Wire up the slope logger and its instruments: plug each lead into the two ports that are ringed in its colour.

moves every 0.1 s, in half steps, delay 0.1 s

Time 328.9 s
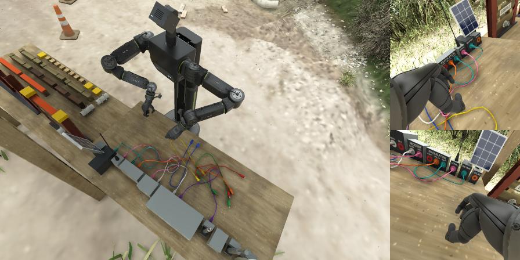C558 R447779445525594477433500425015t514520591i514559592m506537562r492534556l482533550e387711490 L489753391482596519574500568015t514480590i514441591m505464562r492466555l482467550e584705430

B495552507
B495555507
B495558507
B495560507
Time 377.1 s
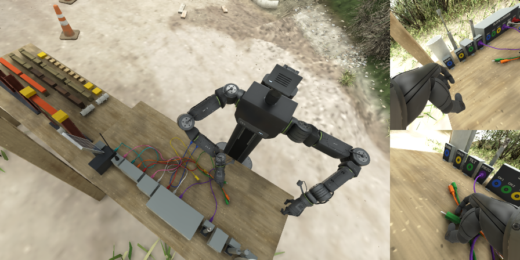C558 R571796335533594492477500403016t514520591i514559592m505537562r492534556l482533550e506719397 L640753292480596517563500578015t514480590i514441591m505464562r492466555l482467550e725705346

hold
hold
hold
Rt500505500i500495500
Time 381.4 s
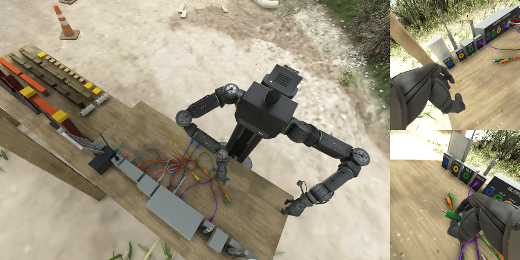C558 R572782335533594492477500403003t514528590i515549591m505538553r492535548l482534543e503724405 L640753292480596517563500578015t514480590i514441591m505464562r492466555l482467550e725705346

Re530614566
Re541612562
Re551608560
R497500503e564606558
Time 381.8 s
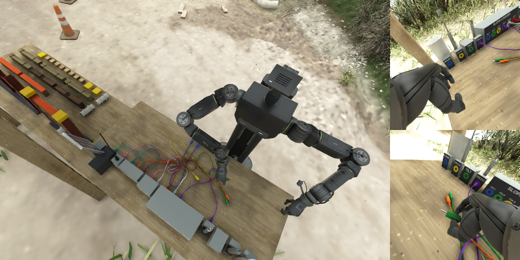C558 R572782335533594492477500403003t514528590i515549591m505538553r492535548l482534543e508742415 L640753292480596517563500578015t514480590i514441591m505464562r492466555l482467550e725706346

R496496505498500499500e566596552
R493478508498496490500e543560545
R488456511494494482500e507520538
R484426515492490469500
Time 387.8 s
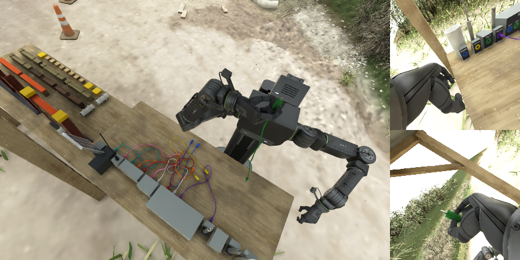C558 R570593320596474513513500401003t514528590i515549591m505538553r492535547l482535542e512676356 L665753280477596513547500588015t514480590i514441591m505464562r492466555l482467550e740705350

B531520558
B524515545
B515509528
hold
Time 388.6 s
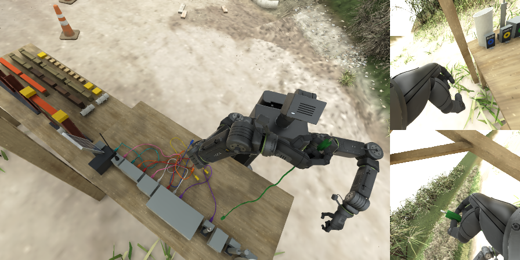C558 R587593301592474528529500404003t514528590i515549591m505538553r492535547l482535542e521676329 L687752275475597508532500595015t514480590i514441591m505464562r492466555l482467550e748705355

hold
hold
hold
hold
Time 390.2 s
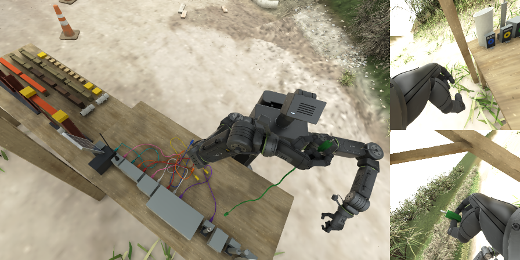C558 R588593300593474528529500404003t514528590i515549591m505538553r492535547l482535542e521676329 L687753274475596509532500595015t514480590i514441591m505464562r492466555l482467550e748705355

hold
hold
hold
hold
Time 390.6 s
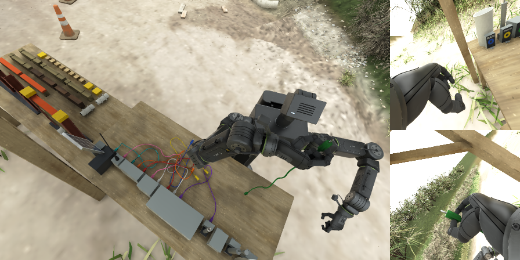C558 R588593300593474528529500404003t514528590i515549591m505538553r492535547l482535542e521676329 L687753274475596509532500595015t514480590i514441591m505464562r492466555l482467550e748705355

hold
R502500504499500502500
R522506506498500509500
R547514507496500517500
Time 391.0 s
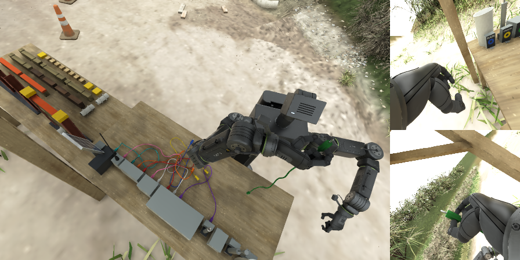C558 R588593300593475528529500404003t514528590i515549591m505538553r492535547l482535542e521675329 L687753274475596509532500595015t514480590i514441591m505464562r492466555l482467550e748705355

R583526508491500529500
R610538508488500538500
R627548507487500539500
R626560504490502536500
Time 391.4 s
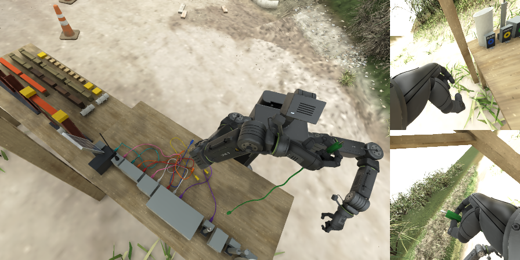C558 R601598301595490528529500404003t514528590i515549591m505538553r492535547l482535542e526671327 L687753275475596509532500595015t514480590i514441591m505464562r492466555l482467550e748705355

R596582496492502528500t506523485r500501500
R553604488494502522500
R497616479497500513500e466570497
R453618472498500509500
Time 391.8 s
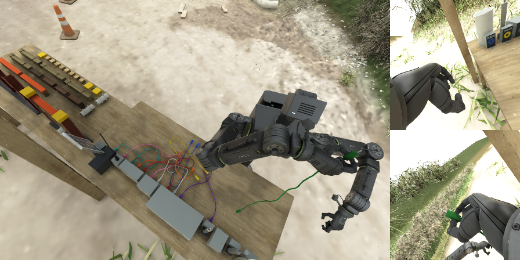C558 R616612299596506528528500404003t516528590i515549591m505538553r492536547l482535542e528675324 L688753275475596509532500595015t514480590i514441591m505464562r492466555l482467550e748705354

R426618470
R416618469
R417620473
R426624478
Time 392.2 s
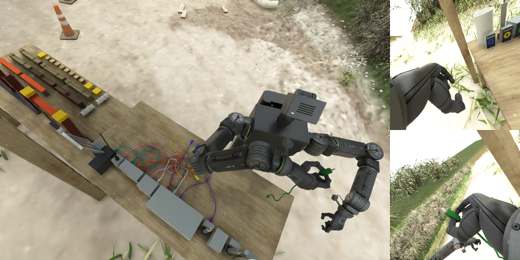C558 R605630294596508527528500404003t517528590i515549591m505538553r492536547l482535542e518692327 L687753274475596509532500595015t514480590i514441591m505464562r492466555l482467550e748705355

R437630485
R448638489
R462642498
R473646503e472602563
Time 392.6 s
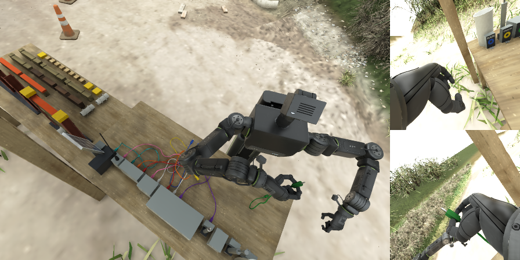C558 R595651291596508527528500404003t517528590i515549591m505538553r492536547l482535542e512709335 L687753274475596509532500595015t514480590i514441591m505464562r492466555l482467550e748705355

R481648507e478598568
R485648508t502523485e484592571
R485648508e490590573
R485648511
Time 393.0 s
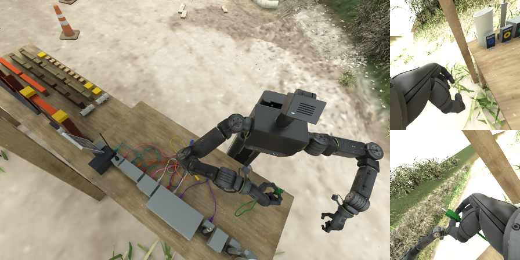C558 R592675291596508527527500404003t516528590i515549591m505538553r492536547l482535542e508725346 L687753275475596509532500595015t514480590i514441591m505464562r492466555l482467550e748705355

R485648511
R486648509
R486648509
R485648508
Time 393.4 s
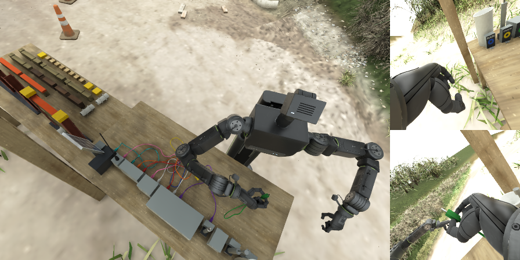C558 R590698292596508528528500404003t516528590i515549591m505538553r492536547l482535542e509738358 L687753275475596509532500595015t514480590i514441591m505464562r492466555l482467550e748705354

R485648508
R485648508
R486648509
R486648509
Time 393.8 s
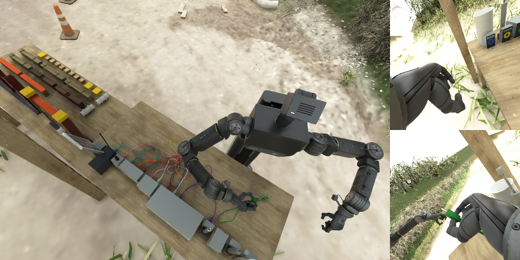C558 R588722293596508528528500404003t516528590i515549591m505538553r492536547l482535542e513748369 L687753275475596509532500595015t514480590i514441591m505464562r492466555l482467550e748705354

R486648509
R486646509e535542539
R488630508
R489610506
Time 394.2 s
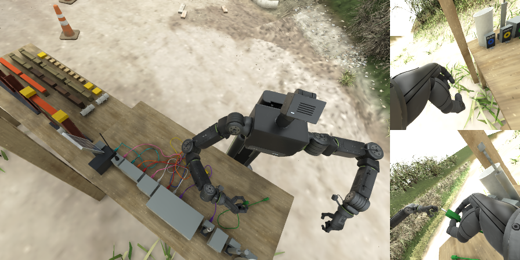C558 R586745294596508528528500404003t516528590i515549591m505538553r492536547l482535542e519756376 L687753275475596509532500595015t514480590i514441591m505464562r492466555l482467550e748705354

R492584506
R493564505
R496542505
R496526505t502522486i505477483
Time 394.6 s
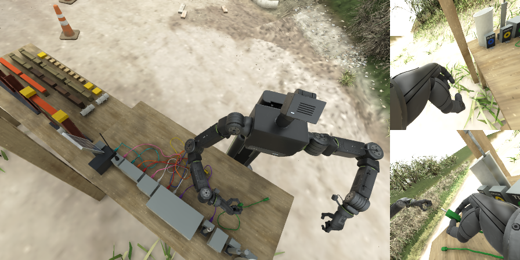C558 R584759294596508528528500404003t516528590i515549591m505538553r492536547l482535542e522759378 L687753274475596509532500595015t514480590i514441591m505464562r492466555l482467550e748705354

R497512503
R499506502
hold
hold
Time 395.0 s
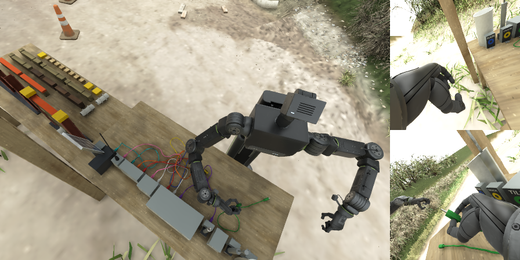C558 R584761294596509528528500404003t515528590i515549592m505538553r492536547l482535542e523759378 L687753275475596509532500595015t514480590i514441591m505464562r492466555l482467550e748705354

hold
hold
B500499500
B501497500
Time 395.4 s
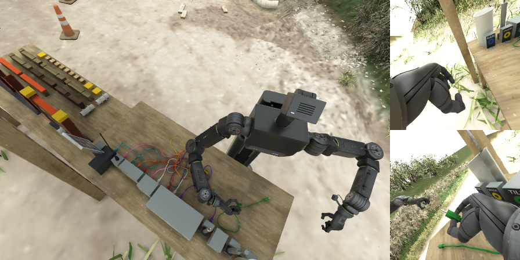C558 R584761294596509528528500404003t515528590i515549592m505538553r492536547l482535542e523759378 L687753275475596509532500595015t514480590i514441591m505464562r492466555l482467550e748705354

hold
hold
hold
hold
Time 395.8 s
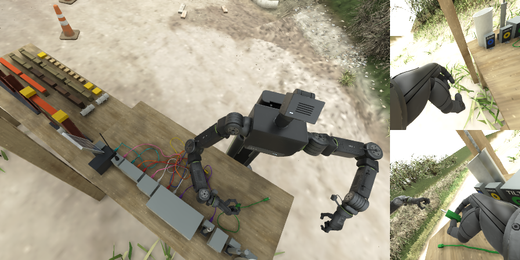C558 R583761294596509528528500404003t515528590i515549592m505538553r492536547l482535542e522759378 L686753274475596509532500595015t514480590i514441591m505464562r492466555l482467550e747705354

hold
B499500499
B497500498
hold
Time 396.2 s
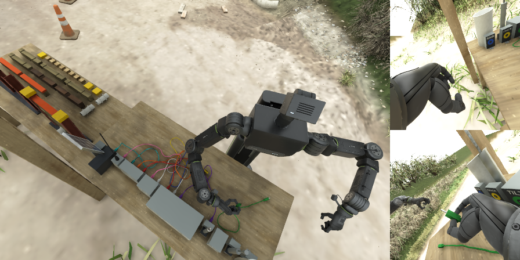C558 R583761295596509528528500404003t515528590i515549592m505538553r492536547l482535542e522759379 L686753275475596509532500595015t514480590i514441591m505464562r492466555l482467550e747705354

hold
hold
hold
hold
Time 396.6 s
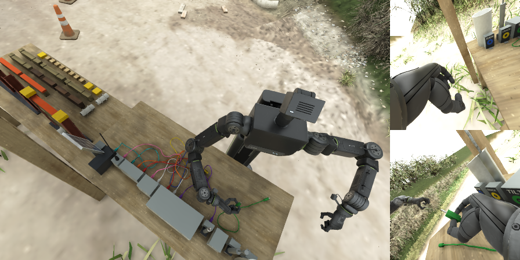C558 R583761295596509527528500404003t515528590i515549592m505538553r492536547l482535542e522759379 L686753275475596509532500595015t514480590i514441591m505464562r492466555l482467550e748705354

hold
hold
R500518503
R500538503499504504500
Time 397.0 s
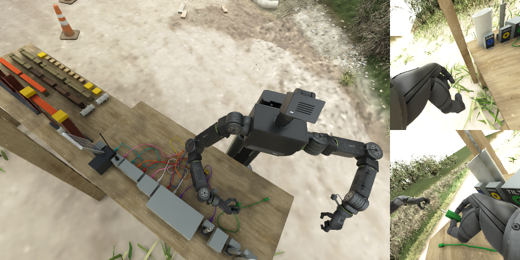C558 R583762295596509527528500404003t515528590i515549592m505538553r492536547l482535542e522759379 L686753275475596509532500595015t514480590i514441591m505464562r492466555l482467550e748705355

R500544503497514513500i505477481
R499538504496524523500
R500528506495530530500
R499522507495534533500
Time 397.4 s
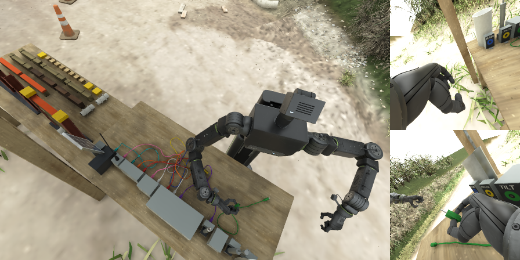C558 R583769295597519518518501402003t514528590i516549592m505538553r492536547l482535542e522759383 L686753275475596509532500595015t514480590i514441591m505464562r492466555l482467550e748705355

R499520504497534534500
R499520504497534534500
R499520504500534534500
R500520506500534534500
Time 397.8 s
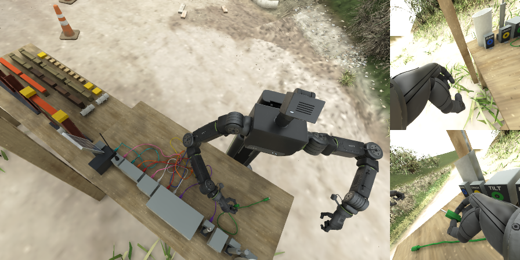C558 R583773295593537500499501400003t514528590i516549592m505538553r492536547l482535542e516755388 L686753275475596509532500595015t514480590i514441591m505464562r492466555l482467550e748705355

R502518507501534533500
R503516505502534534500
R500518503505536534500
R499520502507538535500
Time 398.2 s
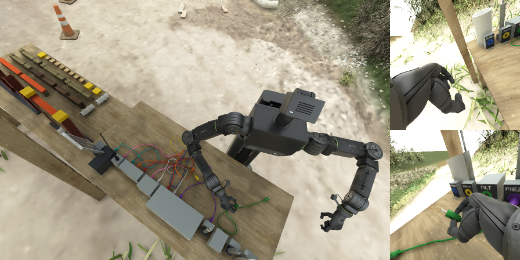C558 R584776295583553485482500402003t514528590i516549592m505538553r492536547l482535542e519757393 L686753275475596509532500595015t514480590i514441591m505464562r492466555l482467550e748705355

R497520500508538533500
R497522500511538533500
R497522503514538533500
R497522503514538533500
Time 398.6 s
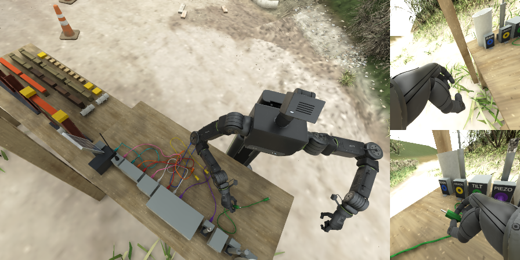C558 R583780295568568472462500407003t514528589i516549592m505538553r492536547l482535542e533766397 L686753275475596509532500595015t514480590i514441591m505464562r492466555l482467550e748705354

R499520504517536533500
R500522503518536531500
R500522503519536530500
R500522503520536528500
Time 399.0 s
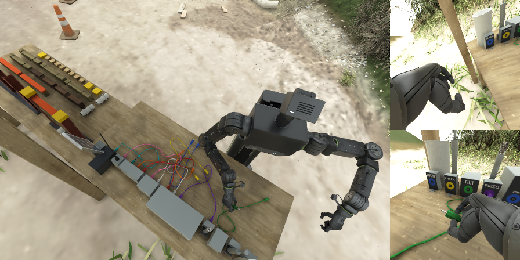C558 R582784295550580467445500417003t514528589i516549592m505538553r492536547l482535542e547771397 L686753275475596509532500595015t514480590i514441591m505464562r492466555l482467550e748705354

R500520503522536530500
R502520501522536527500
R500518500523536525500e637514479
R502520501524534524500e672504488
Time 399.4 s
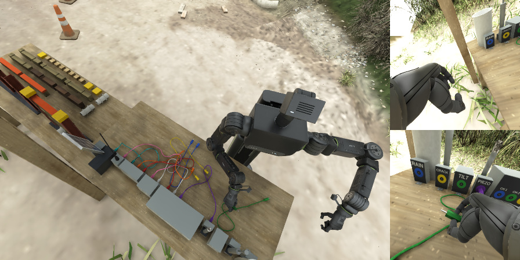C558 R582788295531590469429500429003t514528589i516549592m505538553r492536547l482535542e561775393 L686753275475596509532500595015t514480590i514441591m505464562r492466555l482467550e748705354

R500524503523530520500e665496493
R502528504519522514500e616490492
R500534506513514509500e549494495
R497536503t502517491i504481487e500500497
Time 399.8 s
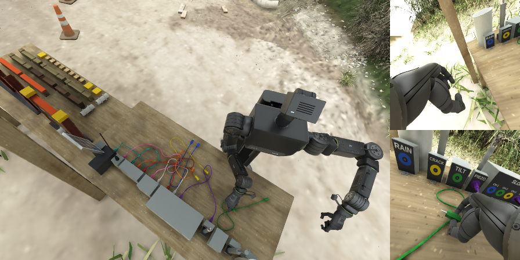C558 R582792295518595476420500440003t514528589i516549592m505538553r492536547l482535542e582774392 L687753275475596509532500595015t514480590i514441591m505464562r492466555l482467550e748705354

R497528503t500506497i501492496e482504500
Rt500499500i500500501
Ri500501500
Rt501499499i501501499
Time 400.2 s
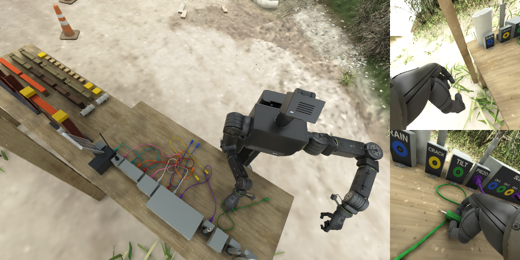C558 R582796295517596477420500441006t514526590i515551593m505538553r492536547l482535542e580775392 L686753275475596509532500595015t514480590i514441591m505464562r492466555l482467550e748705354

Rt500498499i500502499
Rt500495500i500506499m500500501r500499501l500500501
Rt499488500i498513499m500499505l501498502
Rt499488502m500498506r500498505l500499503
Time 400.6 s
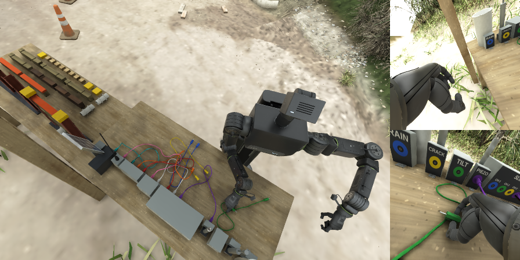C558 R582796295517596477420500440015t514520590i515558591m505537554r492535548l482534543e579775392 L686753275475596509532500595015t514480590i514441591m505464562r492466555l482467550e748705354

Rt499493501m500499506r500499504l500499505
Rm500500505
Rt500501500r500500502l501499503
Rl501499502
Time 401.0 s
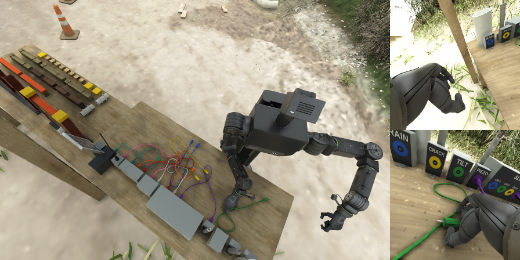C558 R582796295517596477420500440025t513513591i514564591m505536561r492534552l482533548e579775392 L686753275475596509532500595015t514480590i514441591m505464562r492466555l482467550e748705354

Rm500500501r500500502l500500501
Rl500500501
Rr500500502l500500501
hold
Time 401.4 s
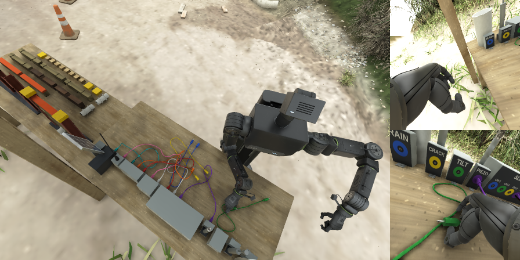C558 R582796295517596477420500440024t513514591i514565591m505536562r492534554l482533550e579775392 L686753275475596509532500595015t514480590i514441591m505464562r492466555l482467550e748705354

hold
Rr500500501
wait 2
R499492502
R499482502e520496499
R499470502e538492499
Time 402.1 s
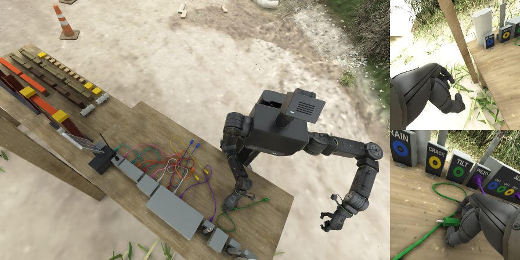C558 R582795295517596477420500440024t513514591i514565591m505536562r492534555l482533550e580774391 L686753275475596509532500595015t514480590i514441591m505464562r492466555l482467550e748705354

R499472502e541492499
R499480502
hold
hold
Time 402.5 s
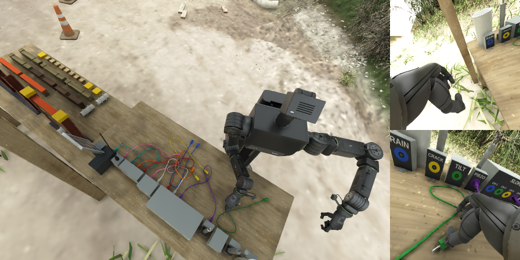C558 R582792295517596477420500440024t513514591i514565591m505536562r492534555l482533550e585773391 L686753275475596509532500595015t514480590i514441591m505464562r492466555l482467550e748705354

hold
hold
hold
hold
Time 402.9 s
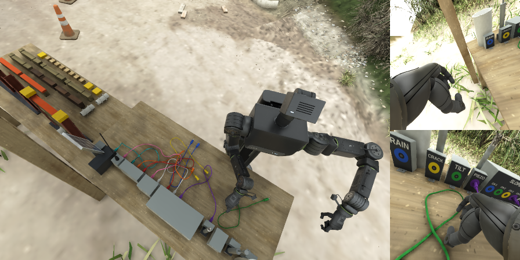C558 R582791295517596477420500440024t513514591i514565591m505536562r492534555l482533550e585773391 L686753275475596509532500595015t514480590i514441591m505464562r492466555l482467550e748705354

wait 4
R499480504493500496500t501505500i500495501
R499460507487500491500e494500510
R501432508476500485500i501495500e487502515
R502412510469500478500i500498500e480502517
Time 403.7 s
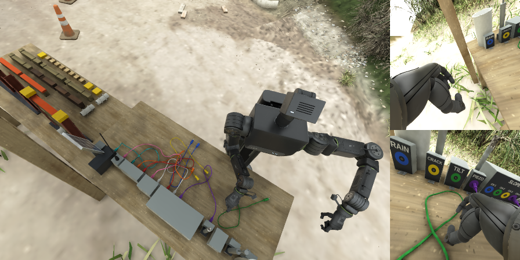C558 R582788295520594473420500441018t514518591i514560592m505536562r492534555l482533550e584773393 L686753275475596509532500595015t514480590i514441591m505464562r492466555l482467550e748705354

R502398510464500474500e477504514
R504394511464500474500t500499499i501497499e474502512
R504404511467500477500t500506498i501491497m500500498r500500498l500500498e475504507
R503418508473500479500t500501500i500501500m500500501r499500500l501500500e476502503
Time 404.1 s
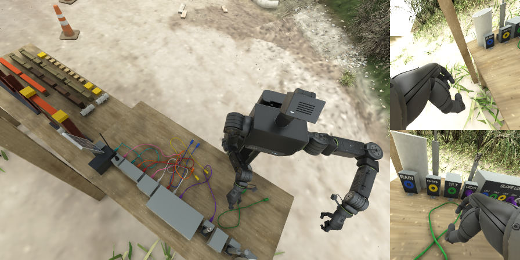C558 R583772296531585457420500441015t514519590i514557591m505536562r492534555l482533550e581774395 L686753275475596509532500595015t514480590i514441591m505464562r492466555l482467550e748705354

R503438505478500483500i499503501m500500501e482502500
R502454504484500488500r500500501l500500501e486502498
R500472503490500494500e490502499
Rt500499500
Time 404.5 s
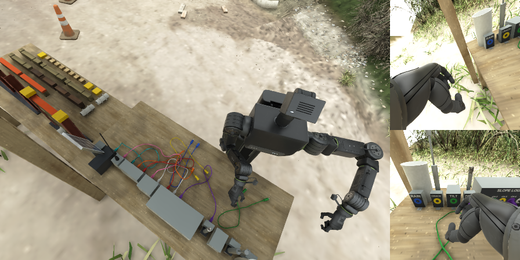C558 R584762296538576447419500441014t514520591i514558591m505536563r491534555l482533550e578774394 L686753275475596509532500595015t514480590i514441591m505464562r492466555l482467550e748705354

hold
R499498502498500499500
hold
hold
R502498501498498499500
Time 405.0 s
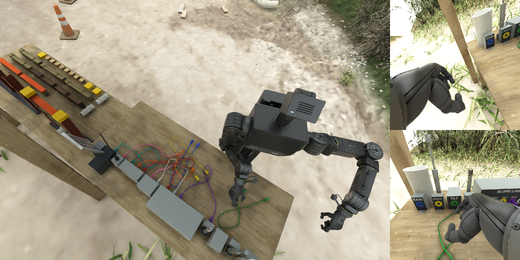C558 R584761296539575446419500441015t514520591i514558591m505536563r492534555l482533550e578774395 L686753275475596509532500595015t514480590i514441591m505464562r492466555l482467550e748705354

R514490493496492499500
R535474480490480499500e481506470
R566454467482466500500e462508446
R596436459476448500500e442508420
